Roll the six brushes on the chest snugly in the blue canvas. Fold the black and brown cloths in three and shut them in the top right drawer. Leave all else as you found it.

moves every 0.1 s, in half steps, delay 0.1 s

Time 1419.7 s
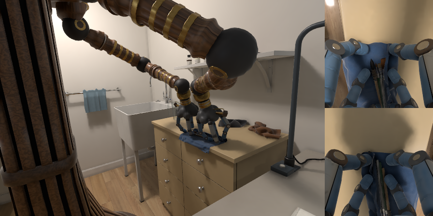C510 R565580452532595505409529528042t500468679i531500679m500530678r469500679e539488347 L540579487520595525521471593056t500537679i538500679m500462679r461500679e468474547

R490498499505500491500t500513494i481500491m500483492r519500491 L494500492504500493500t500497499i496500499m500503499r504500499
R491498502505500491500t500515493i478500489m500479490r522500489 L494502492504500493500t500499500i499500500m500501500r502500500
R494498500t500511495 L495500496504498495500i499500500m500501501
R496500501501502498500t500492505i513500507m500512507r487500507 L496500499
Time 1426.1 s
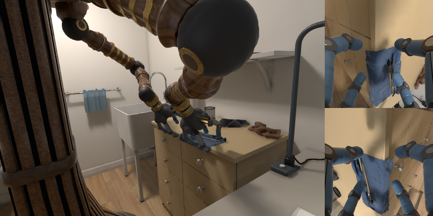C510 R547575432553580530416543533088t500446679i554500678m500553679r446500679e518487312 L516575485555577531512455589088t500553679i554500678m500446679r446500679e455480556

R488528492505500491500 L490524497507500492500
R493526496504500493500 L494522498504500493500
R496524499e482516499 L496522501502500494500
R500522500501500498500 L498522501
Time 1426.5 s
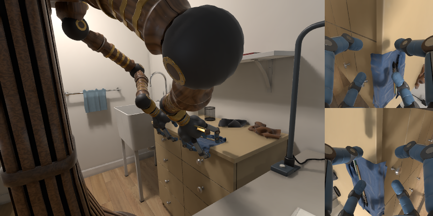C510 R546581431556576532418546535088t500446679i554500678m500553679r446500679e513491311 L515581485559573534509452587088t500553679i554500678m500446679r446500679e454484553

R499520502501500496500 L499520502501500498500
R499518502 L499518502501500498500
R499516502502500499500 L499514502501500498500
R499512502 L499510502
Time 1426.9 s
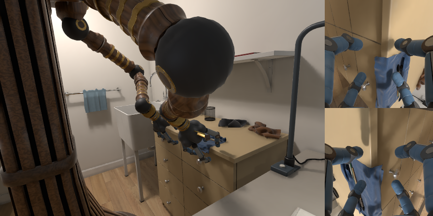C510 R547585431558575533419547535088t500446679i554500678m500553679r446500679e511494311 L515585485560572535509451587088t500553679i554500678m500446679r446500679e454486551

R500508500 L499508502
hold
R498500501 L498500501501500498500
hold
